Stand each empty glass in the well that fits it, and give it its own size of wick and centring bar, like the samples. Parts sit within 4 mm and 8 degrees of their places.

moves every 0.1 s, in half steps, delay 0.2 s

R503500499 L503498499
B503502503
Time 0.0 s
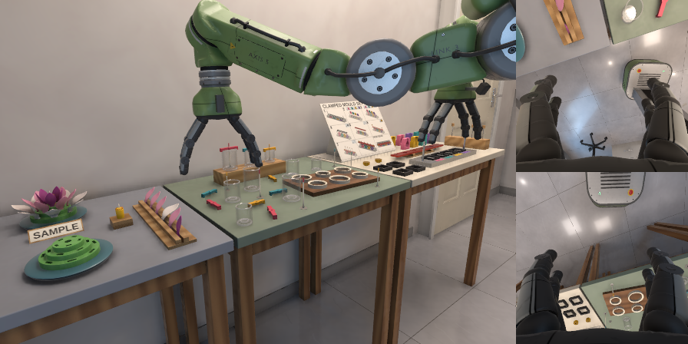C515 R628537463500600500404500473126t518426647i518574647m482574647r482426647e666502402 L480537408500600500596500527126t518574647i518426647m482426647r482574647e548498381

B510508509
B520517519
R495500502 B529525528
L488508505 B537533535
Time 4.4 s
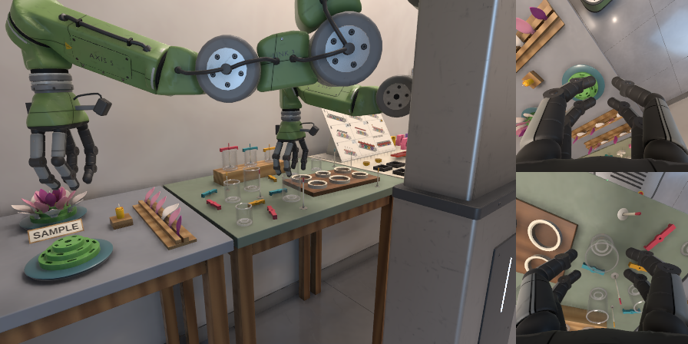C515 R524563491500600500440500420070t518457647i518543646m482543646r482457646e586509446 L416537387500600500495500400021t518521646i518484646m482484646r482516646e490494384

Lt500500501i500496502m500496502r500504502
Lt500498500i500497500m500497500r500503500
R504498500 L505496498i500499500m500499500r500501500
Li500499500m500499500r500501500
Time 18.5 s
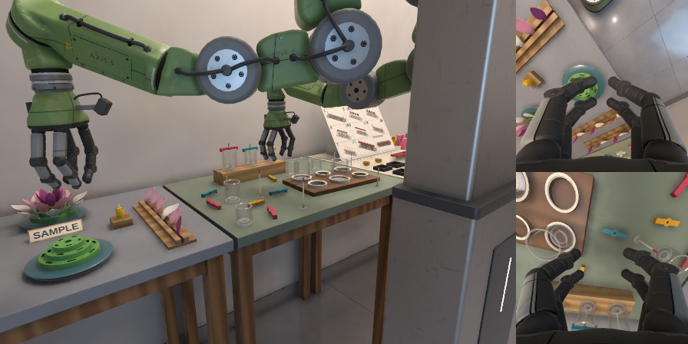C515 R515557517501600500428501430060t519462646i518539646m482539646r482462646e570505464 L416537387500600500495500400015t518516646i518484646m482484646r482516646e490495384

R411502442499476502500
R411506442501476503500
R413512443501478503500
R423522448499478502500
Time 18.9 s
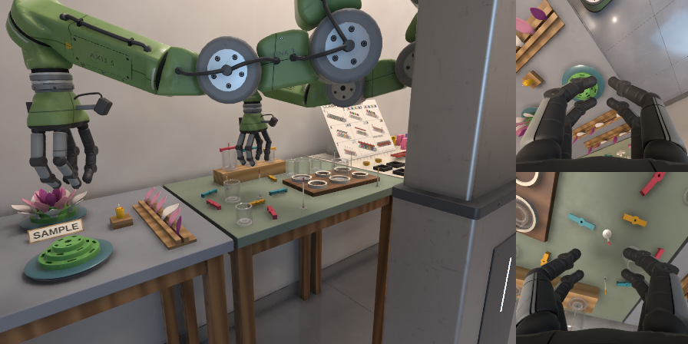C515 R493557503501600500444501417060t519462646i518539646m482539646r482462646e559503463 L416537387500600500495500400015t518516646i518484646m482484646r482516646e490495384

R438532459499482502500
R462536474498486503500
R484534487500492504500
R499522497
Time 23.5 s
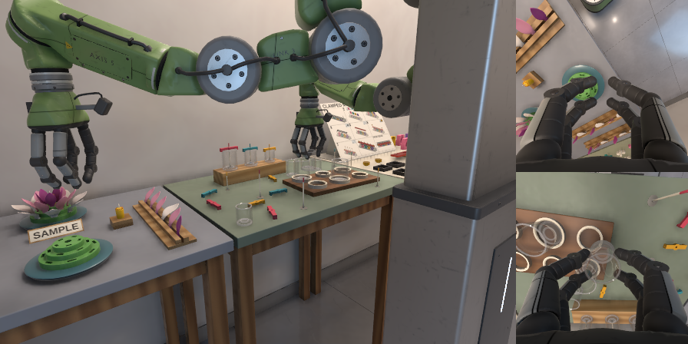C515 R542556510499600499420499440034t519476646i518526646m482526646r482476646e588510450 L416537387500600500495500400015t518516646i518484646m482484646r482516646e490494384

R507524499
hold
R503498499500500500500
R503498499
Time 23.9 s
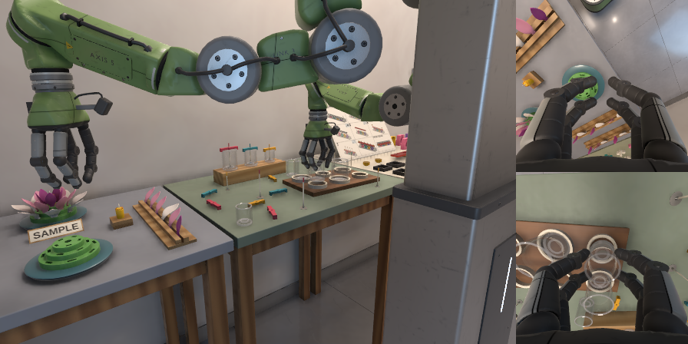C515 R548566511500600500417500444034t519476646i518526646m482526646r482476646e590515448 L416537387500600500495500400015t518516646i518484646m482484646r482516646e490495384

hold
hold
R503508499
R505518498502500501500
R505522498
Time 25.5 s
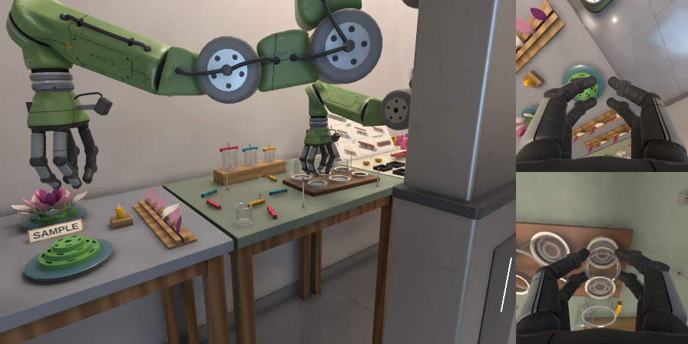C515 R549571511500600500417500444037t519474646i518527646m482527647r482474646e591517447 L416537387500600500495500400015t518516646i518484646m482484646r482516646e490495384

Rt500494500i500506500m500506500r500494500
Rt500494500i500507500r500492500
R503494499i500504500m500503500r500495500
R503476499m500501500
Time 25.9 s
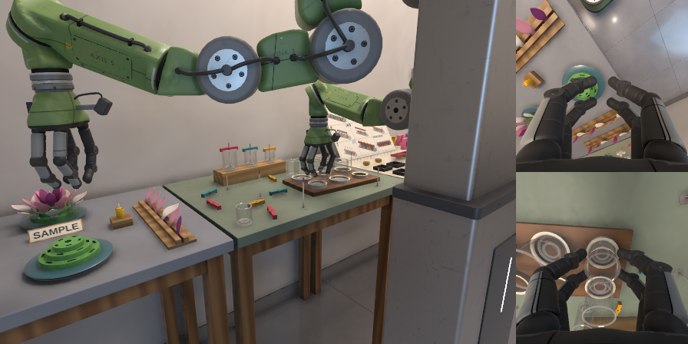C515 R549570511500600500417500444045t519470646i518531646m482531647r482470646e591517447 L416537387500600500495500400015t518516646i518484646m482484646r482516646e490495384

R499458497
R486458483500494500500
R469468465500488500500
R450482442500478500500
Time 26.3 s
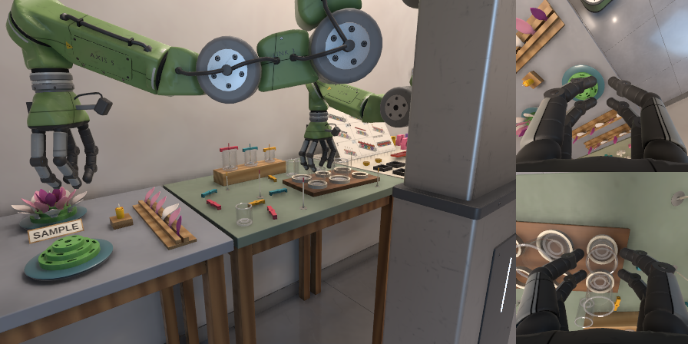C515 R548566511500600500417500444051t519467646i518534646m482533647r482467646e591515447 L416537387500600500495500400015t518516646i518484646m482484646r482516646e490495384

R435492427499472502500
R427500421497468501500
R426504420497468501500
R426506420499468502500
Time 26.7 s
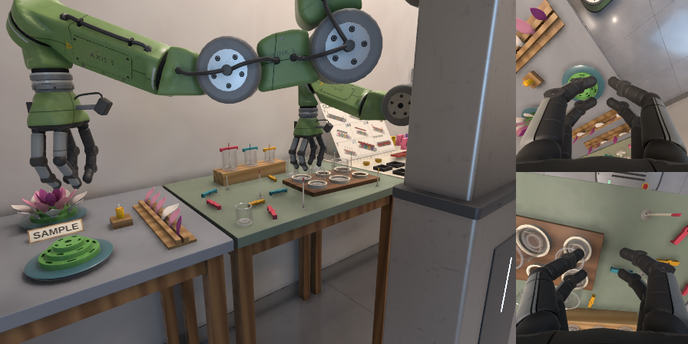C515 R536562498500600501428500431051t519467646i518534646m482533647r482467646e590514445 L416537387500600500495500400015t518516646i518484646m482484646r482516646e490495384

R427508418499468502500
R427510418499466502500
R427510418499466502500
R428510419499468502500
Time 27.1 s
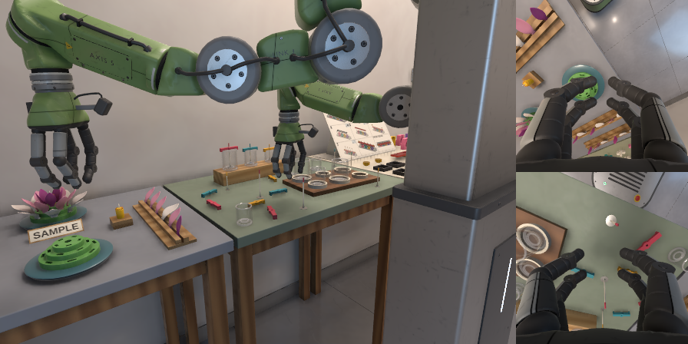C515 R520563482500600500446501416051t519467646i518534646m482533647r482467646e587515444 L416537387500600500495500400015t518516646i518484646m482484646r482516646e490495384

R426508420499468502500e455494498
R426508420499468502500e450492495
R427510421499468502500e445492492
R433512426497468501500
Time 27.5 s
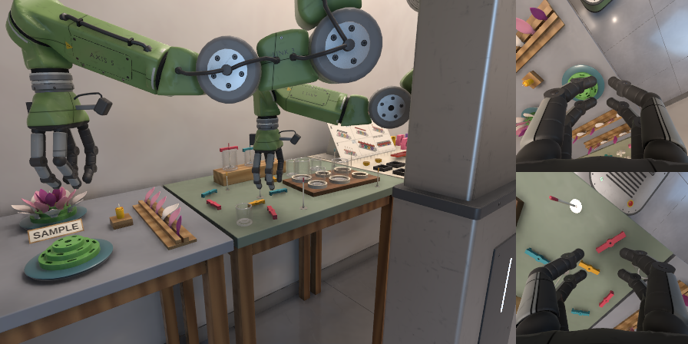C515 R504565465500600501467501406051t519467646i518534646m482533647r482467646e578515444 L416537387500600500495500400015t518516646i518484646m482484646r482516646e490494384

R440510435497472501500
R457514453498482503500
R474516472498490503500
R491510488499496502500
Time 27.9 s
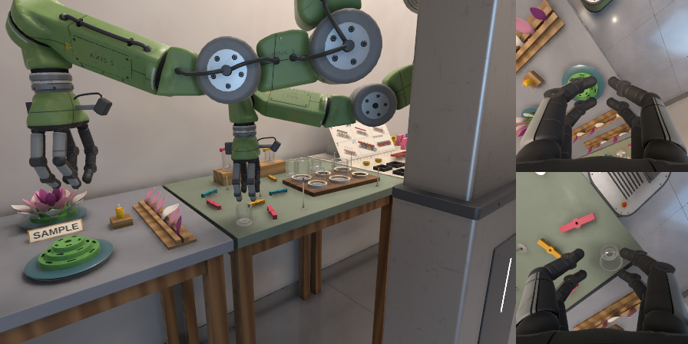C515 R490568450501600500488500401051t519467646i518534646m482533647r482467646e567513442 L416537387500600500495500400015t518516646i518484646m482484646r482516646e490495384

hold
hold
hold
hold
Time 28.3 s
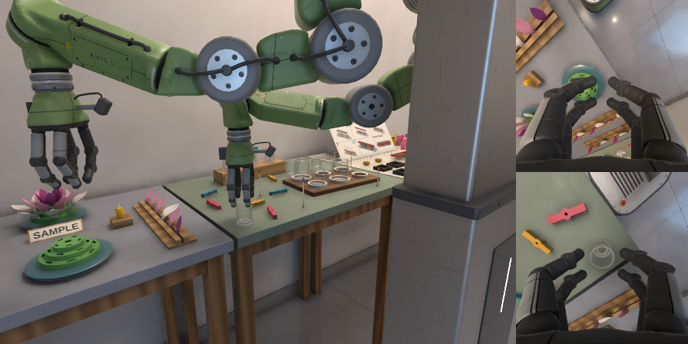C515 R488570448500600500491500400051t519467646i518534646m482533647r482467646e564513441 L416537387500600500495500400015t518516646i518484646m482484646r482516646e491495384

R503518499499498502500t500505500i500495500m500495500r500505500
R504536497
R505540498t500505500m500495500r500505500
R503530499t500504500i500496500m500495500r500505500
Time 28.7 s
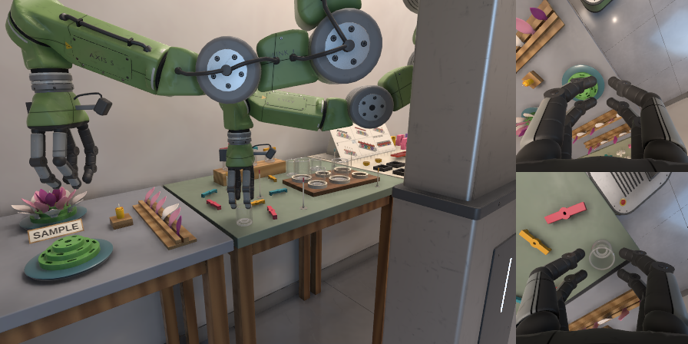C515 R488573448500600499491499400046t519470646i518531646m482531647r482469646e564514441 L416537387500600500495500400015t518516646i518484646m482484646r482516646e490495384

R503516499t500504500i500496500m500495500r500505500
Rt500504500i500496500m500495500r500505500
Rt500504500i500496500m500495500r500505500
Rt500504500i500496500m500495500r500505500
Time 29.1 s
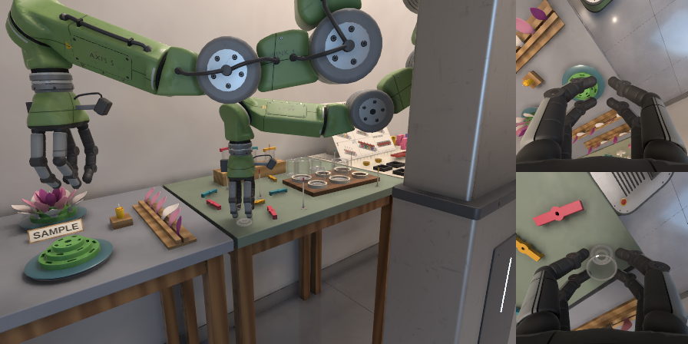C515 R488578448500600499491499400036t519475646i518527646m482525647r482475646e565516441 L416537387500600500495500400015t518516646i518484646m482484646r482516646e490495384

Rt500504500i500496500m500495500r500505500
Rt499499500i500496500m500499500r500505500
Rt499503499i500496499m500495498r500504499
Rt500508497i500490497m500489496r500510496
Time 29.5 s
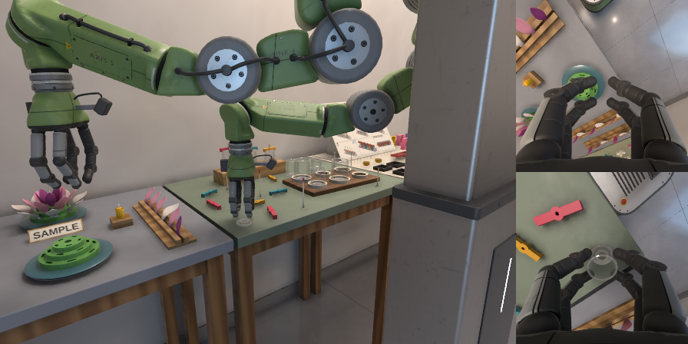C515 R488578448500600499491499400029t519478647i518523647m482521647r482479647e565516441 L416537387500600500495500400015t518516646i518484646m482484646r482516646e490495384

Rt500512496i500484495m500483494r500516494
Ri500484494
hold
Ri500486495
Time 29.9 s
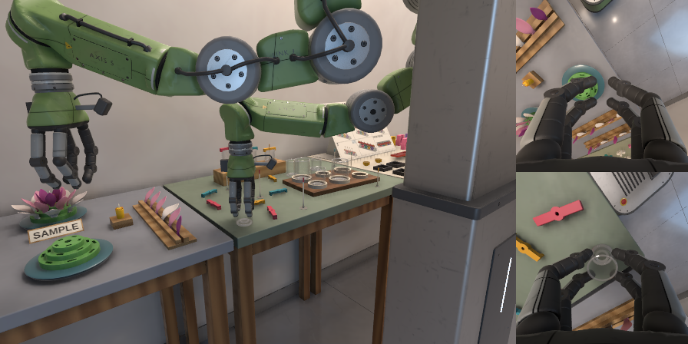C515 R488578448500600499491499400026t519480646i518521646m482519646r482481646e565516441 L416537387500600500495500400015t518516646i518484646m482484646r482516646e490495384

R503496502
R511476513502504501500
R522456526502510501500
R539450549500518500500
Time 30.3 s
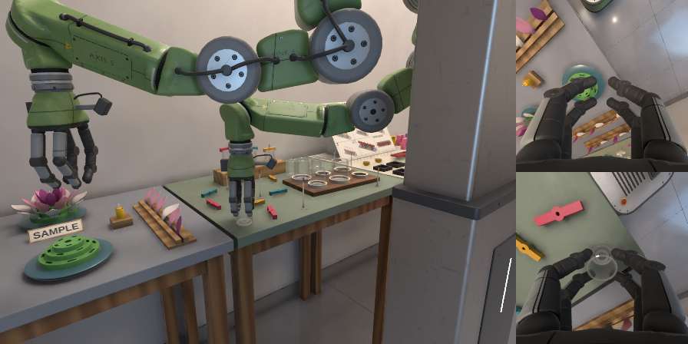C515 R488578448500600499491499400025t519480646i518521646m482519646r482481646e565516441 L416537387500600500495500400015t518516646i518484646m482484646r482516646e490494384

R554454571498524499500
R564458583500528500500
R568464588501528498500
R569472591501528498500
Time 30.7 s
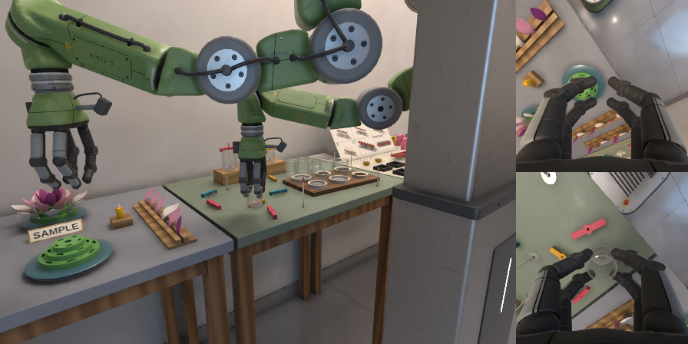C515 R497567460499600499477499403025t519480646i518521646m482519646r482481646e571515443 L416537387500600500495500400015t518516646i518484646m482484646r482516646e490494384

R567474590501528498500
R567474590501528498500
R569474591499528497500
R569476591499528497500
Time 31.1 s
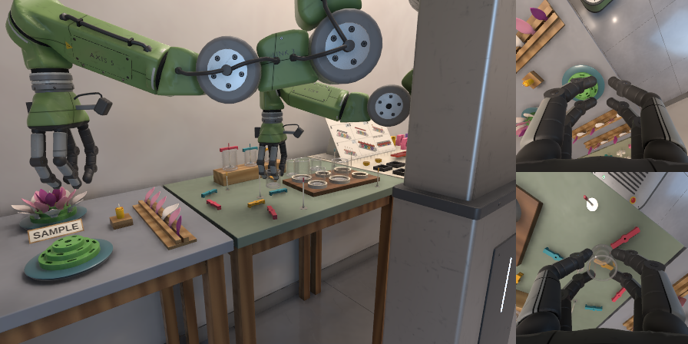C515 R511561478499600500458499409025t519480646i518521646m482519646r482481646e579514446 L416537387500600500495500400015t518516646i518484646m482484646r482516646e490494384

R569476591501528498500e511480517 Le500502500
R569476591501528498500
R569474591501528498500
R569476591501528498500
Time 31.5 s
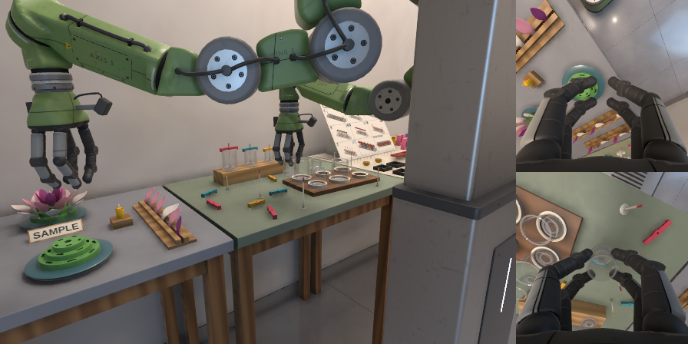C515 R525556497499600499441499419025t519480646i518521646m482519646r482481646e583511449 L416537387500600500495500400015t518516646i518484646m482484646r482516646e490495384

R568474592503528499500
R569478591500528500500
R567480590500528500500
R569490591501528498500
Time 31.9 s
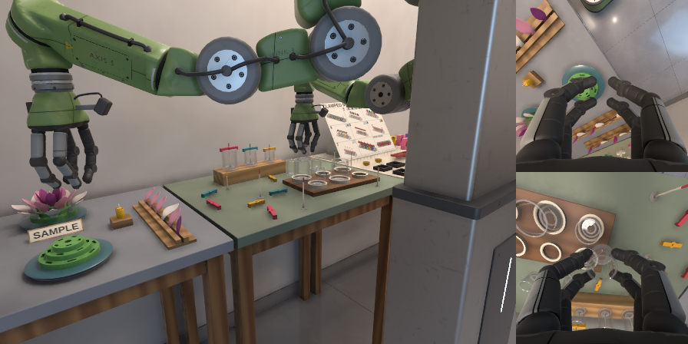C515 R539551516499600499426499433025t519480646i518521646m482519646r482481646e584508455 L416537387500600500495500400015t518516646i518484646m482484646r482516646e490495384

R566506587501528498500
R559526576503526499500
R547542560503524499500
R534560542503522499500
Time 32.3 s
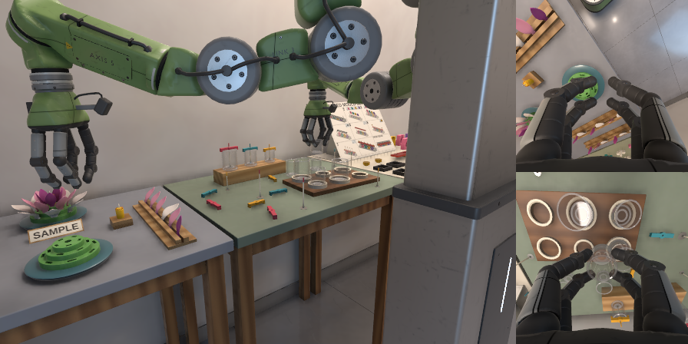C515 R553551535499600499414498450025t519480646i518521646m482519646r482481646e584506466 L416537387500600500495500400015t518516646i518484646m482484646r482516646e490495384

R522570526502520501500
R509564512502514501500
R503548504502510501500
R501526498
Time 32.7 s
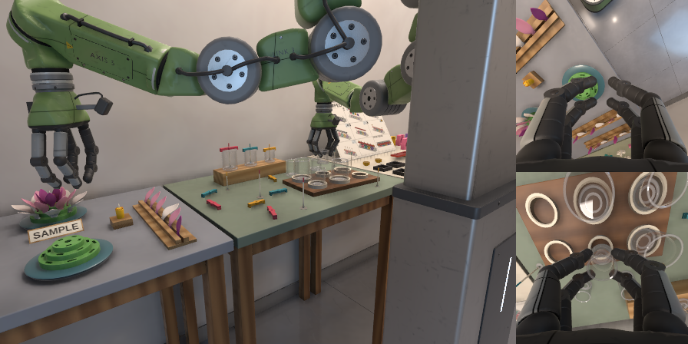C515 R559562543499600499407499462025t519480646i518521646m482519646r482481646e585510471 L416537387500600500495500400015t518516646i518484646m482484646r482516646e490495384

hold
hold
hold
hold
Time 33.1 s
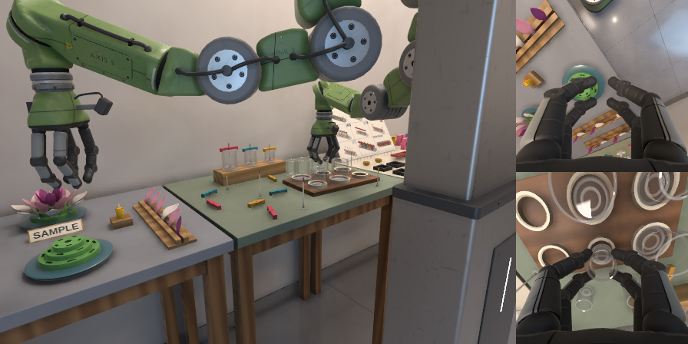C515 R559568543499600499406498466025t519480646i518521646m482519646r482481646e585513471 L416537387500600500495500400015t518516646i518484646m482484646r482516646e490495384

hold
R501508498499500497500
R502514497500500496500
R502516497
R503516499
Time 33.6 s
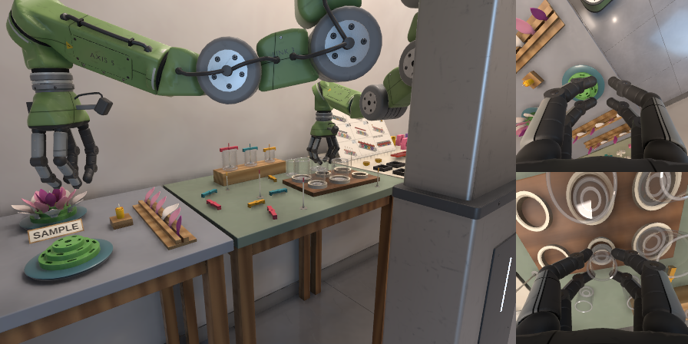C515 R559570543500600499406500466025t519480646i518521646m482519646r482481646e585513471 L416537387500600500495500400015t518516646i518484646m482484646r482516646e490495384

R503516499
R501514498
R501508498
hold
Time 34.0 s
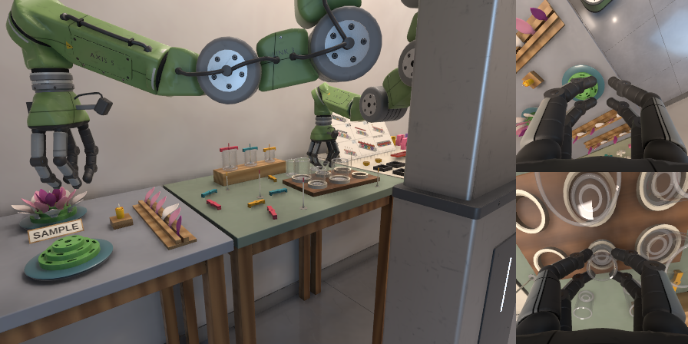C515 R559573543501600499406500466025t519480646i518521646m482519646r482481646e585515471 L416537387500600500495500400015t518516646i518484646m482484646r482516646e490495384

hold
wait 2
Rt500505499i500493498m500493498r500508498
R503502499t500501500i500499500m500499500r500501500
Rt500499500i500501500m500501500r500499500
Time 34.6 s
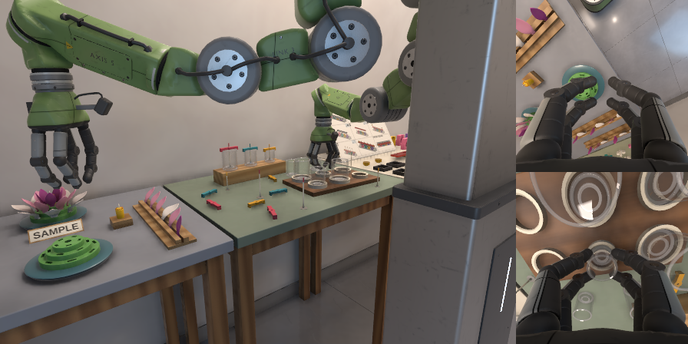C515 R559574543501600500406500466025t519480646i518521646m482519646r482481646e585515471 L416537387500600500495500400015t518516646i518484646m482484646r482516646e490495384

Rt500499500i500501500m500501500r500499500
Rt500498500i500502500m500502500r500498500
Rt500497500i500502500m500503500r500497500
R501498498t500490500i500509500m500511500r500489500
R500492500t500486500i500514500m500516500r500484500
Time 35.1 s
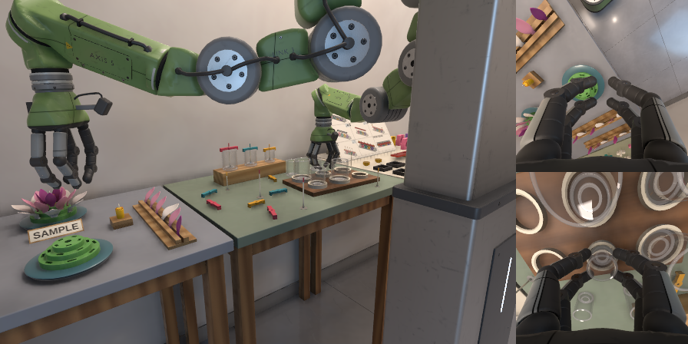C515 R559574543501600500406500466031t519477646i518524646m482522646r482478647e585515471 L416537387500600500495500400015t518516646i518484646m482484646r482516646e490495384

R501476498t499488500
R500458500
R495446504500498500500
R484444512500496500500t500499500
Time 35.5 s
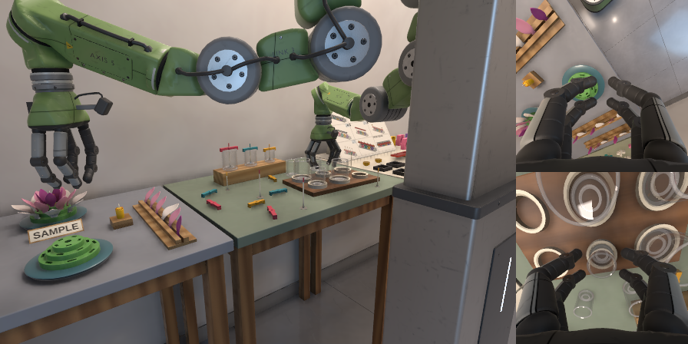C515 R559572543500600500406500466055t519464647i518535646m482535647r482465647e585515471 L416537387500600500495500400015t518516646i518484646m482484646r482516646e490495384

R461454524500492500500
R437468538500490500500
R423486549499490502500e453460561 Le500502500
R416500552499490502500
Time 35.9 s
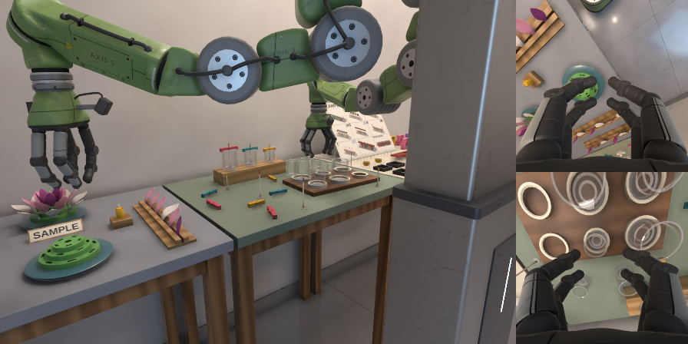C515 R553561547501600500407501462060t518462646i518538646m482538646r482462647e583510475 L416537387500600500495500400015t518516646i518484646m482484646r482516646e490495384

R421512548502490501500
R433518543502490501500
R458524527
R479526513503496504500
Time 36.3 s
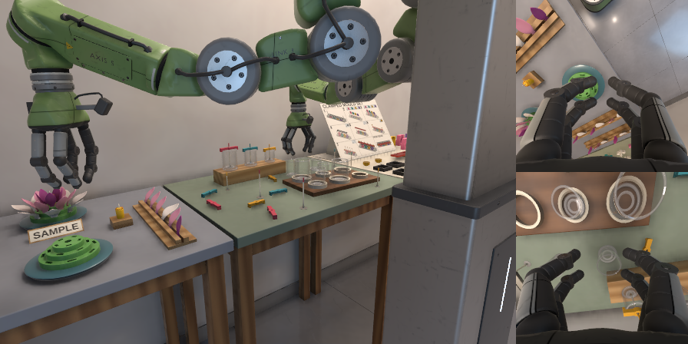C515 R536562558501600499410500456061t518462646i518538646m482538646r482462647e572502488 L416537387500600500495500400015t518516646i518484646m482484646r482516646e490495384

R494520503
hold
hold
hold
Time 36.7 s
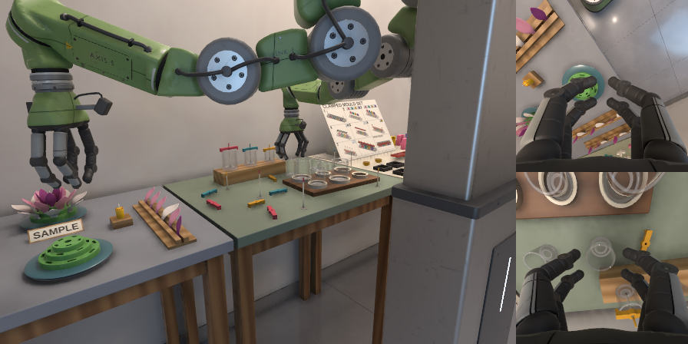C515 R532566561500600499412500453061t518462646i518538646m482538646r482462647e568499493 L416537387500600500495500400015t518516646i518484646m482484646r482516646e490495383

hold
R504518500t500505500i500495500m500495500r500505500
R507536499501500498500
R507538499t500505500i500495500m500495500r500505500
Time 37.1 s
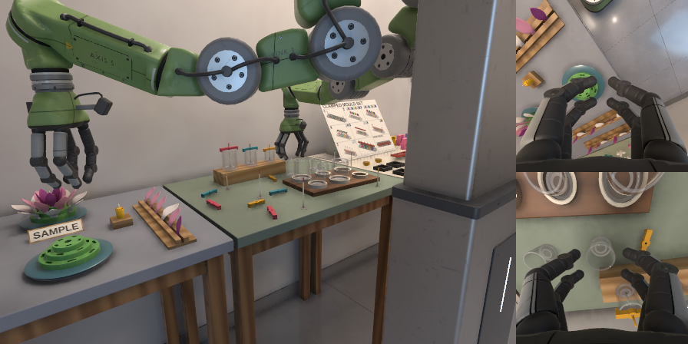C515 R532567561500600500412500453060t518462647i518538646m482538646r482462647e568500492 L416537387500600500495500400015t518516646i518484646m482484646r482516646e490495383

R503530499t500505500i500495500m500495500r500505500
R501516498t500505500i500495500m500495500r500505500
Rt500505500i500495500m500495500r500505500
R503498499t500505500i500495500m500495500r500505500
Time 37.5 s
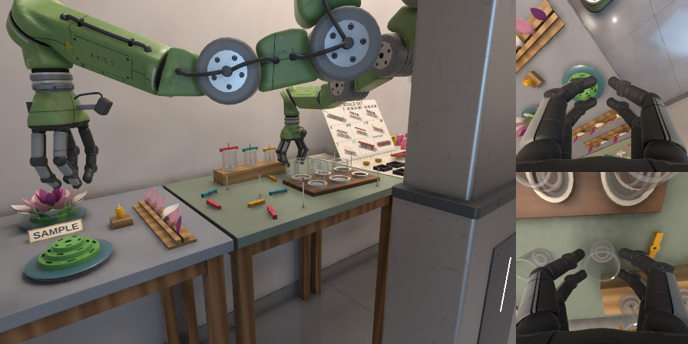C515 R532574561501600500412500453047t518469647i518532646m482532647r482469647e568501493 L416537387500600500495500400015t518516646i518484646m482484646r482516646e490495383

Rt500505500i500496500m500495500r500505500
Rt501500500i500501500m500495500r500505500
Rt500501500i500499500m500499500r500501500
Rt500506498i500492498m500493498r500506498
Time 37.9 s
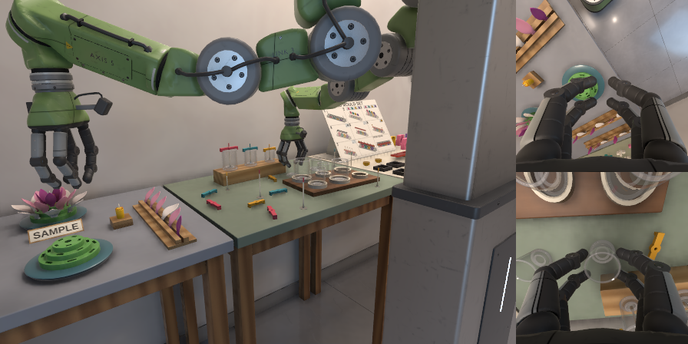C515 R532574561501600500412501453039t518473647i518528647m482527647r482473647e568501493 L416537387500600500495500400015t518516646i518484646m482484646r482516646e490495383

Rt500510497i500486496m500488496r500512496
Ri500487497
Rm500489497
hold
hold
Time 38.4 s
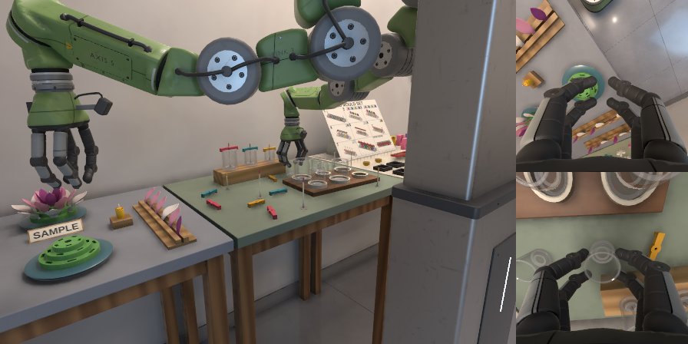C515 R532575561501600500412501453036t519474646i518527646m482525646r482475646e568501493 L416537387500600500495500400015t518516646i518484646m482484646r482516646e490495384

hold
R508474498500502500500
R518448496500506500500
R541432496500512500500
R567434491500516500500t499510497i500486496m500487496r500513496
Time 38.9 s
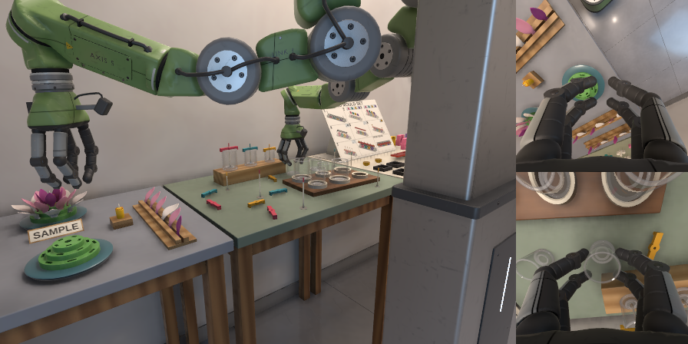C515 R533573561501600500411501454036t519474646i518527646m482525646r482475646e568501493 L416537387500600500495500400015t518516646i518484646m482484646r482516646e490495383

R589444488499518502500t499511497i500484496m500485496r500515496
R603456488497518501500t499512497i500483495
R609468489498518499500
R610476488498518499500
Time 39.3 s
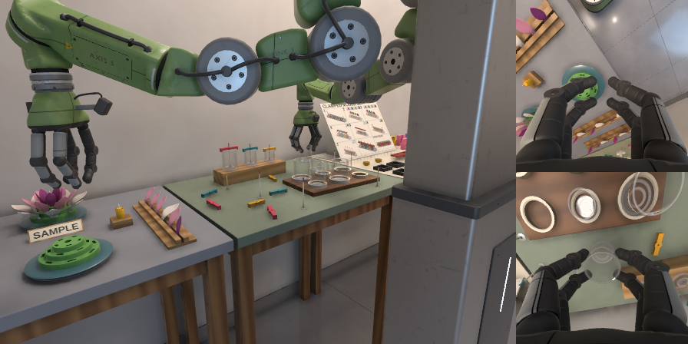C515 R548559559499600501406500465036t519475646i518527646m482525646r482476646e576503488 L416537387500600500495500400015t518516646i518484646m482484646r482516646e490495383

R608490487497518498500
R603504488497518498500
R584526489499516497500
R559542492501514498500
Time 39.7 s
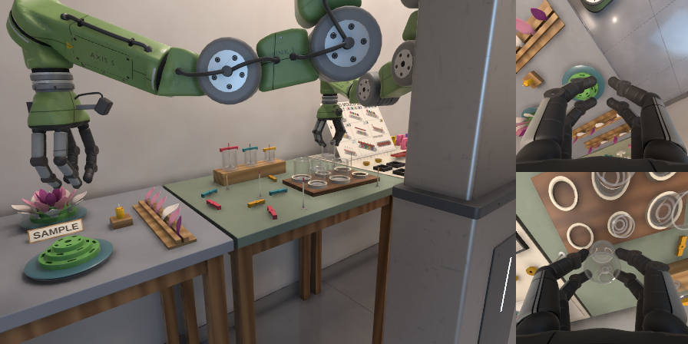C515 R570555556500600500403500477036t518475646i518527646m482525646r482476646e586505483 L416537387500600500495500400015t518516646i518484646m482484646r482516646e490495384

R534546496500510500500
R515540497498506499500
R504524497
hold
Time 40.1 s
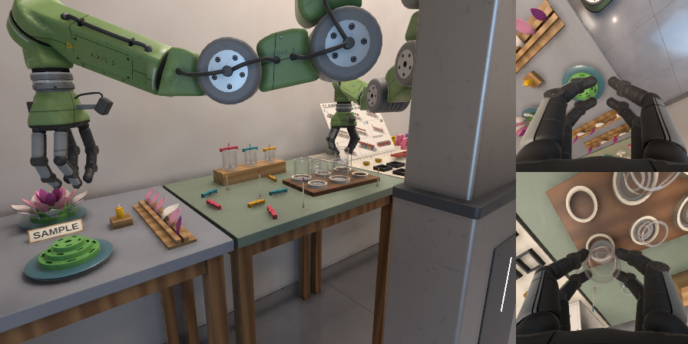C515 R581564555500600499401500486036t518475646i518527646m482525646r482476646e591509480 L416537387500600500495500400015t518516646i518484646m482484646r482516646e490495384

hold
hold
hold
hold
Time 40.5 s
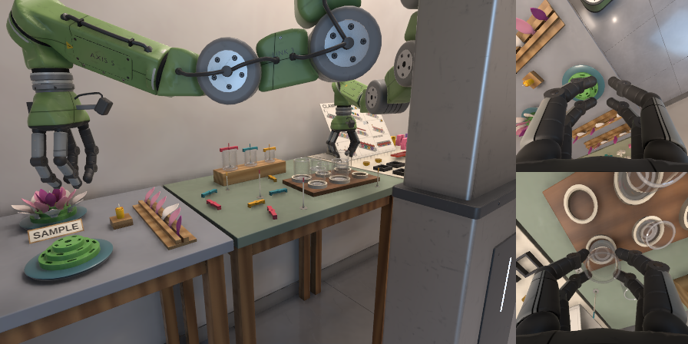C515 R581566555501600499401500487036t518475646i518527646m482525646r482476646e591510480 L416537387500600500495500400015t518516646i518484646m482484646r482516646e490495384

R504508500
R506516501
R504520500
R503518499
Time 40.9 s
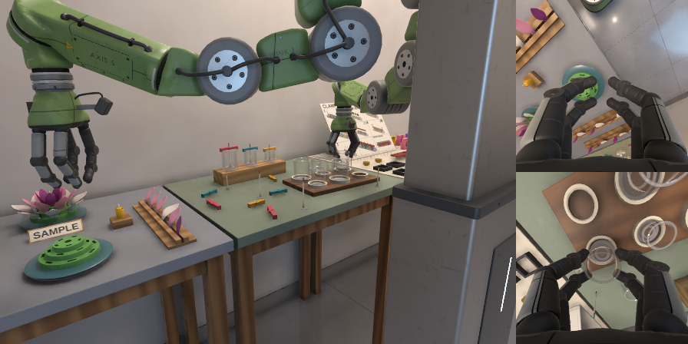C515 R581567555500600499401500487036t518475646i518527646m482525646r482476646e591510480 L416537387500600500495500400015t518516646i518484646m482484646r482516646e490495384

R501512498
hold
hold
hold
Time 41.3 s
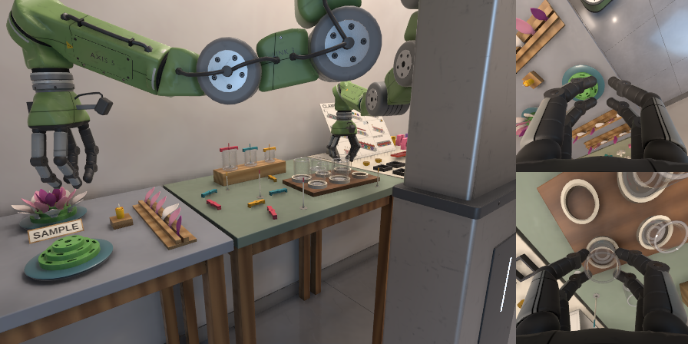C515 R581571555500600499401500487036t518475646i518527646m482525646r482476646e591512480 L416537387500600500495500400015t518516646i518484646m482484646r482516646e490495384

hold
Rt500509498i501487497m501488497r501511497
R501500498t500503499i500496499m500496499r500504499
Rt500499500i500501500m500501500r500499500
Rt500499500i500501500m500501500r500499500
Rt500498500i500501500m500501500r500498500
Rt500498500i500502500m500502500r500498500
Rt500494500i500506500m500506500r500493500
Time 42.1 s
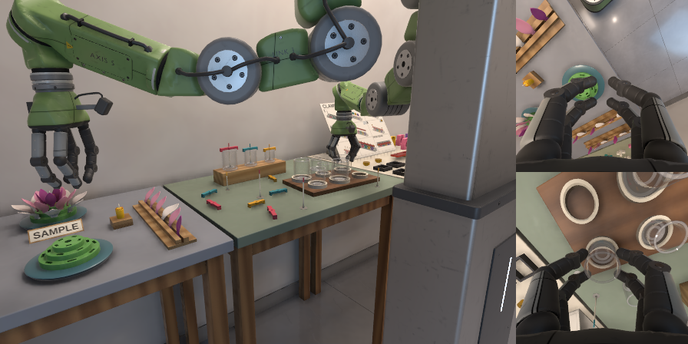C515 R581571555501600499401500487039t519473647i518528646m482527646r482474646e591512480 L416537387500600500495500400015t518516646i518484646m482484646r482516646e490495384

R503494499i500506500m500506500
R501478498i500503500
R500462500
R492456507502498501500
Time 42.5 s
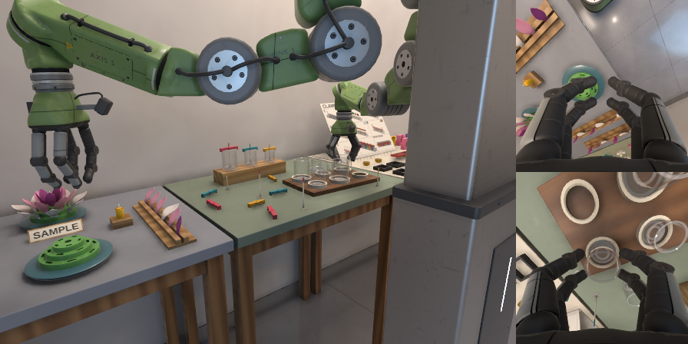C515 R581570555501600499401500487050t519467647i518534646m482532646r482468646e591512480 L416537387500600500495500400015t518516646i518484646m482484646r482516646e490495384

R479458521504498500500
R458472538508494502500
R441488557512492502500
R432500565514490503500
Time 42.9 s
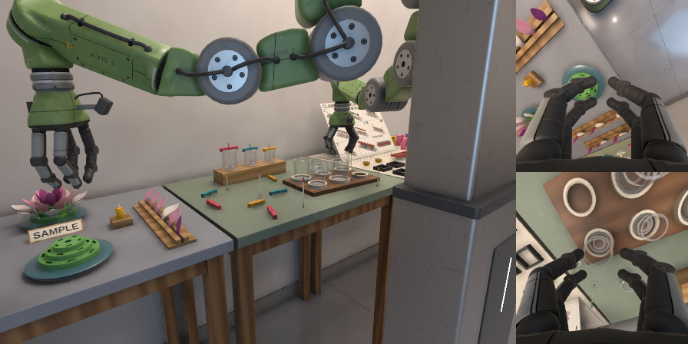C515 R579562557500600501401500486051t519467647i518534646m482533646r482467646e590509481 L416537387500600500495500400015t518516646i518484646m482484646r482516646e490495384

R434508566514490503500
R441520557513490505500
R452528545511490504500
R472532526510494503500
